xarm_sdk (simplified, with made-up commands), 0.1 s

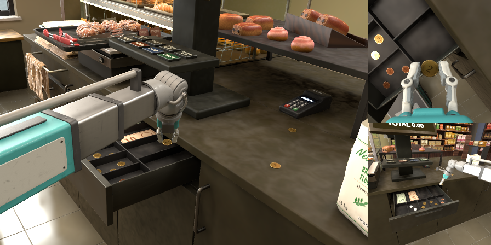R 440 -627 1022, 35 -19 -92, -47 -88 0, 27. Camera -363 -195 1499, 78 -47 -42, -49 -87 6
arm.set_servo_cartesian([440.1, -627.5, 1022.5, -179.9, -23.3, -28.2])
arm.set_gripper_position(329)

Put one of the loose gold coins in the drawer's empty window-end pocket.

arm.set_servo_cartesian([486.1, -609.1, 1019.3, -179.9, -20.3, -21.7])
arm.set_gripper_position(274)
